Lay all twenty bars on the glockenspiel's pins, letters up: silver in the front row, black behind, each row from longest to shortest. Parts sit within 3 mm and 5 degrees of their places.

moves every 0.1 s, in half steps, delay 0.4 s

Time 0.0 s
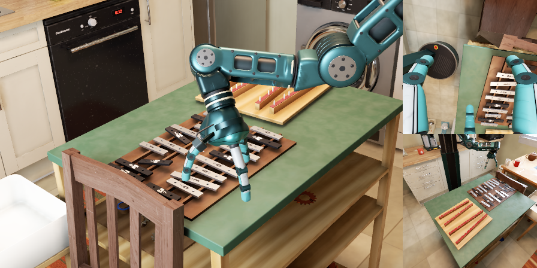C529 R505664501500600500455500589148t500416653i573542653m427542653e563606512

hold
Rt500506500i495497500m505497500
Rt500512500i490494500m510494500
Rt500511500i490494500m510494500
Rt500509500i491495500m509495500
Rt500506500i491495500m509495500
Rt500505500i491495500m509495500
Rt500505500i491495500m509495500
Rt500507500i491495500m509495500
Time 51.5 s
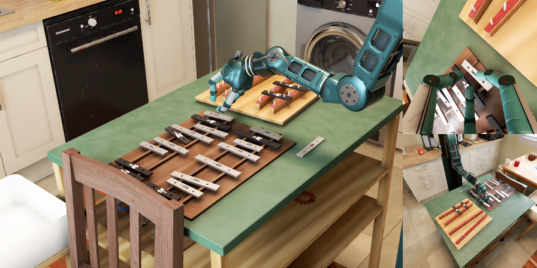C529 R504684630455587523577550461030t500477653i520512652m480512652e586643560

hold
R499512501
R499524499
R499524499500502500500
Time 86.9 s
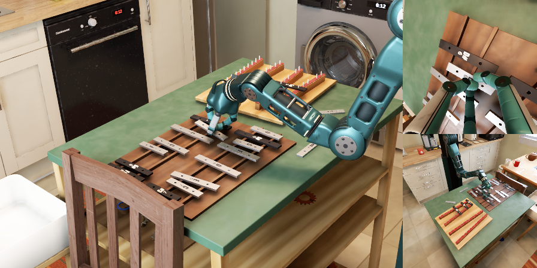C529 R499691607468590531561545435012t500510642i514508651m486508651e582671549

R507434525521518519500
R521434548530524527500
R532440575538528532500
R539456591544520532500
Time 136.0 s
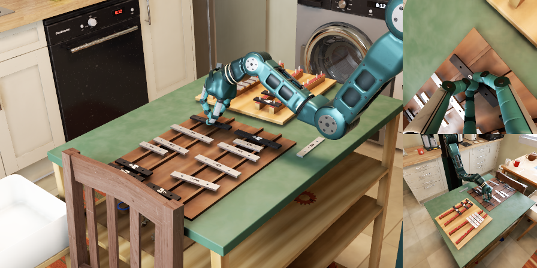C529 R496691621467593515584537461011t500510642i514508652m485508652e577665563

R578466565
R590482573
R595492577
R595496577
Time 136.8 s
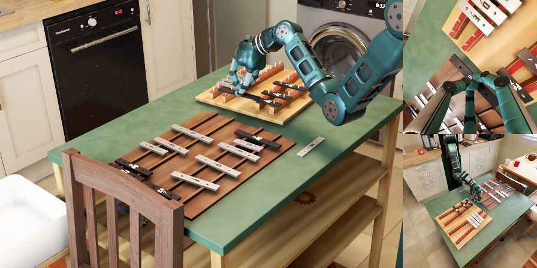C529 R521677642466593515584537461011t500509642i514508652m485508652e583662575

R595500577501502499500
R595500577
R593500576
R589498572
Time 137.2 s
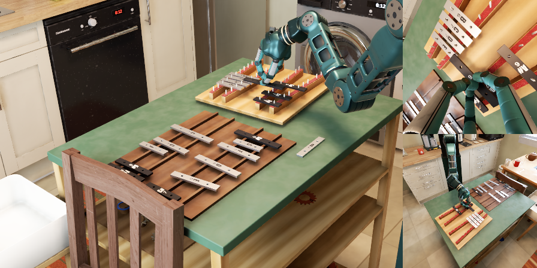C529 R542677659466593516584537461011t500510642i514508652m485508652e591659584

R581500565
R568500556
R553502545
R535508529
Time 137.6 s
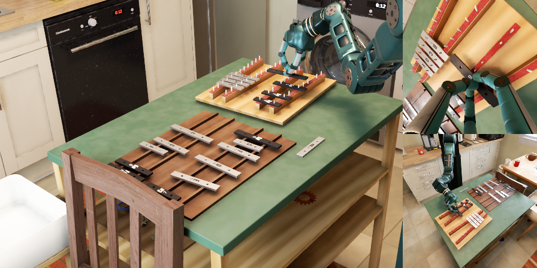C529 R562677675467593516584537461011t500510642i514508652m485508652e600651595

R521516516501502499500
R507512507
hold
R500498500
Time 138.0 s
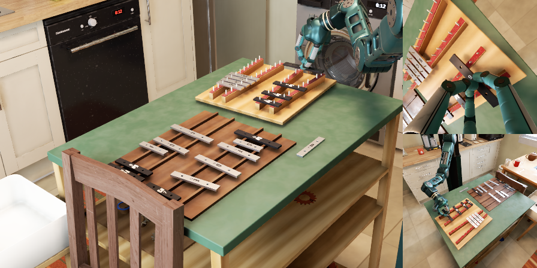C529 R576677687467593516584537461011t500510642i514508652m485508652e608641604

hold
hold
R500504500
R501506501
R501506501500502500500
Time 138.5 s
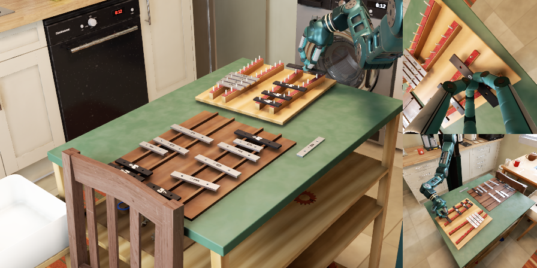C529 R577679688467593517584537460011t500509642i514508652m485508652e609639606

R500506500
R499510499
R500512500
R500516500
R500516500
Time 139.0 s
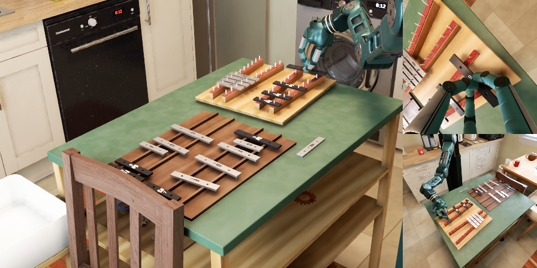C529 R578680688468593517584537460011t500510642i514508652m485508652e609639606

hold
hold
hold
Rt500498502i477487485m522487486
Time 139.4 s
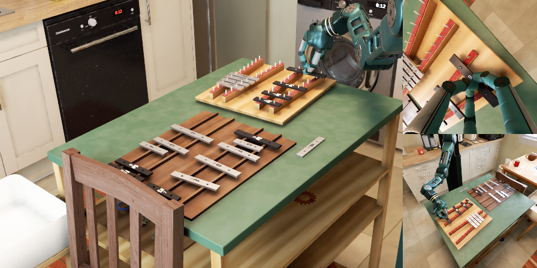C529 R578683688468593517584537459011t500510642i514508652m485508652e609640605

Rt500488505i487493492m513492492
Rt500476509i499499499m502499499
Rt500476509i504502500m497501500
Rt500482505
R500500500t500489503i504502500
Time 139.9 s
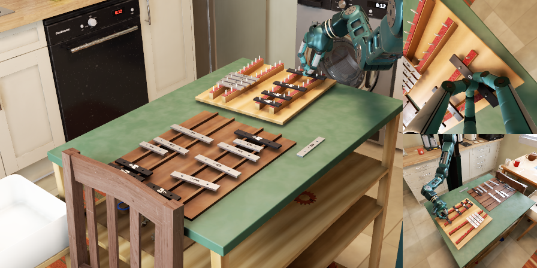C529 R577684688468593517584537459011t500509643i514508652m485508652e609640605

Rt500495500
Rt500498499i501500500
hold
hold
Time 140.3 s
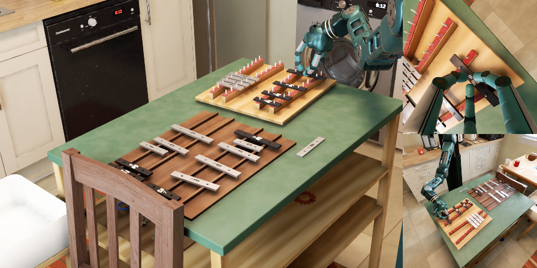C529 R577684688468593517584537459018t500484653i516509652m484509652e609640605

R497492500501500501500
R490478502506498505500
R478466494509498511500
R464458481511496518500
R445464459514494523500
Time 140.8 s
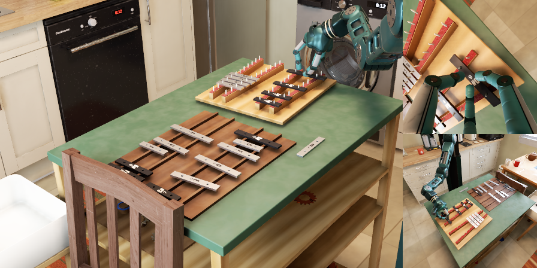C529 R578684688468593517584537459024t500480652i518510652m483510652e609640605

R432482436513492525500
R421498421511492526500
R415502418513494528500
R412502415513494528500
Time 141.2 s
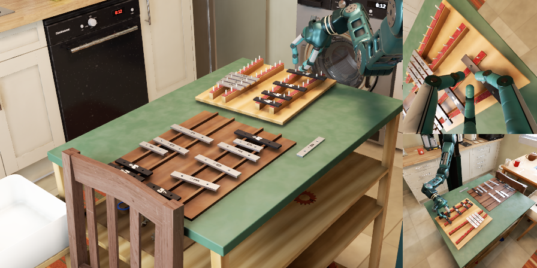C529 R573677687460589522581546463024t500480652i518510652m483510652e609644602

R413502414511496526500
R415504415511500526500
R414504417511502526500
R415502415510502525500
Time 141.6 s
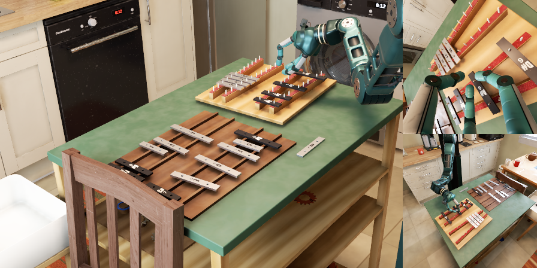C529 R556675672443577528572563472024t500480652i518510652m483510652e605659587

R415500415508504524500
R415500415507506522500
R416500414507506519500
R416500414505506518500
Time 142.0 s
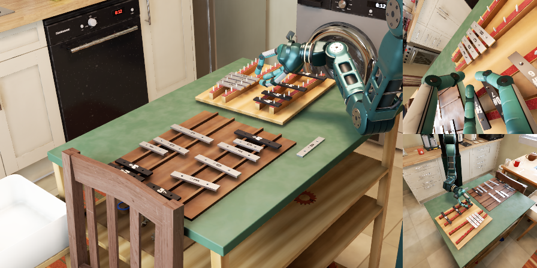C529 R537675653429562534559578479024t500480652i518510652m483510652e601669567

R416500414504508517500
R415498415502510513500
R414496417500510508500
R414498419497510503500
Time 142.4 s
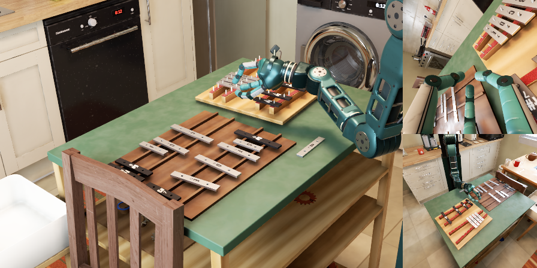C529 R518674635422548540545587482024t500480652i518510652m483510652e600674550

R412502421494508497500
R411502420494508495500
R408502420491508489500
R407504418486506485500
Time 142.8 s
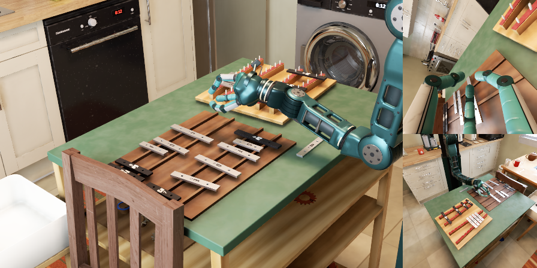C529 R499674616421540546535591481024t500480652i518510652m483510652e599675542

R405504417484502482500
R404500419483500480500
R404496419482498475500
R407498421479496473500
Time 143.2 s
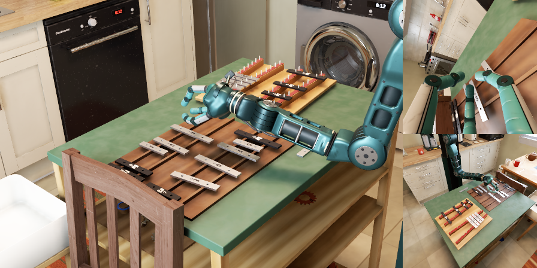C529 R480674599426546550538589474024t500480652i518510652m483510652e590674542

R413504424477494469500
R430516431477494466500
R456532447478494464500
R481542464481494467500
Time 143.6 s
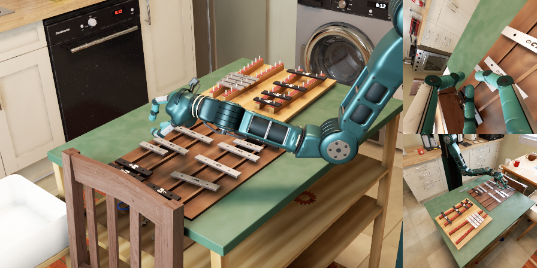C529 R460675581435562544550578463024t500480652i518510652m483510652e570667540

R497538479487496475500
R504528490492498485500
R503512497495500493500
hold
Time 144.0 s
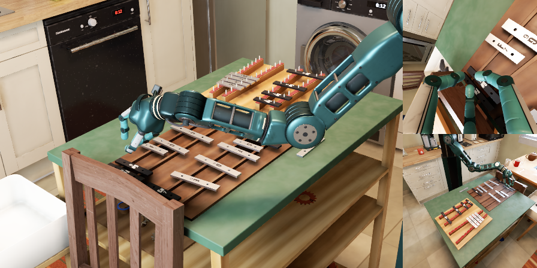C529 R445680566452583530569556454024t500480652i518510652m483510652e550654538

hold
hold
hold
R503512500
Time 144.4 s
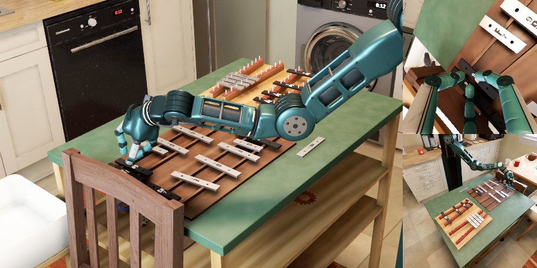C529 R445686563463590523576544452024t500480652i518510652m483510652e545650538

R503522500500500503500
R501524499
R500520500
hold
hold
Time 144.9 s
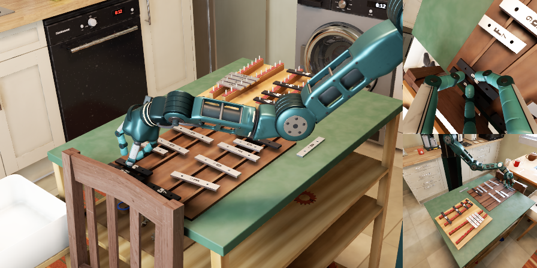C529 R445688563463590523576544452024t500480652i518510652m483510652e546650538

hold
hold
Rt500504500i496498500m503498500
hold
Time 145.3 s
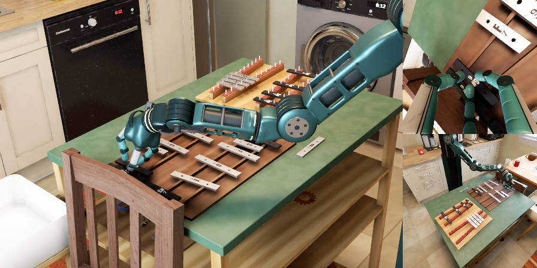C529 R445691563462590523576544452023t500480652i518510652m483510652e546651538

Rt500504500m504498500
Rt500504500i501500500m504498500
Rt500504500m504498500
R500502500t500504500m504497500
Rt500504500m505497500
Rt500504500m505497500
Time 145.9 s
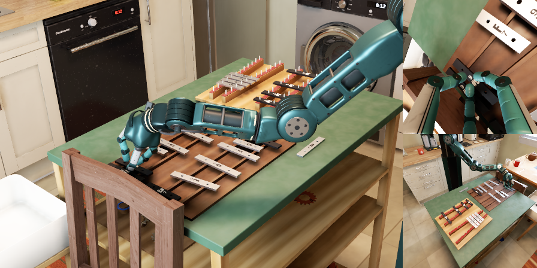C529 R445691563462590523576544452017t500484652i515509652m485508652e547651538

Rt500504500m501500499
Rt500504500m500500499
Rt500504500
Rt500500499i498499499m504498498
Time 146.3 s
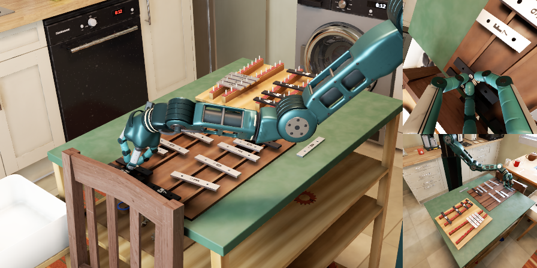C529 R445690563462590523576545452012t500489652i517510652m489506653e546651538

Rt500505496i490494495m512493494
Rt500512492i481489489m520488487
Rt500517490i475486484m526485481
Rt500513492m526485481
Rt500502498i481489489m520488487
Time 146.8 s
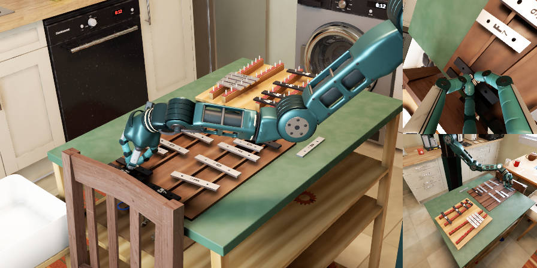C529 R445691563462590523576545452009t500494652i516510652m489507653e546651538

Rt500494503i490494495m512493493
Rt500490505i496498498m506497497
hold
Rt500494504
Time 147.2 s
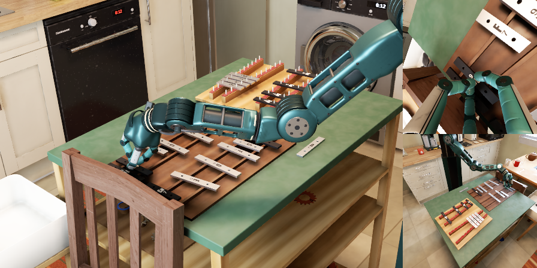C529 R445691563462590523576545452007t500504645i516509652m489506653e546651538

Rt500501500i492495496m510494495
Rt500510495i483490491m519489489
Rt500516490i475485484m526485481
hold
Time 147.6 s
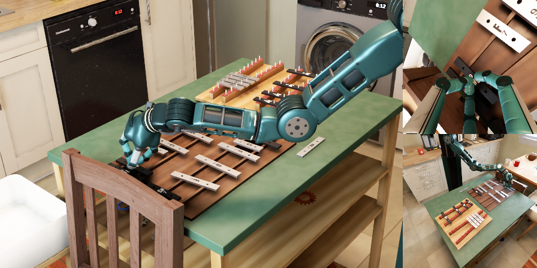C529 R445691563462590523576545452007t500496649i516510652m489506653e546651538

Rt500504497i481489489m520489486
Rt500495503i489494495m512493493
Rt500490505i496498498m506497497
hold
